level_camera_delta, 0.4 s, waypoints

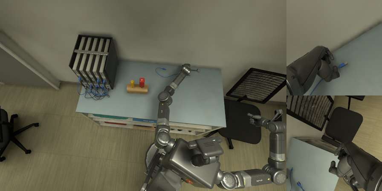R 799 1142 284, -62 54 58, 66 75 1, 11, tips 18 29 106, 18 65 108, 6 44 74, -10 40 67, -21 39 60. L 434 1301 740, 21 98 -4, -18 0 -98, 12, tips 17 -28 106, 18 -66 107, 6 -44 74, -10 -41 66, -21 -40 59. Base. Camera 1354, 1 93 36, 100 -1 0

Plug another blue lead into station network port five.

R500500500500500500501t500500500i499501500m500500500r500500501l501500500 L518555495500500500501t500500500i500500500m500500500r500500499l500500500 B500500500
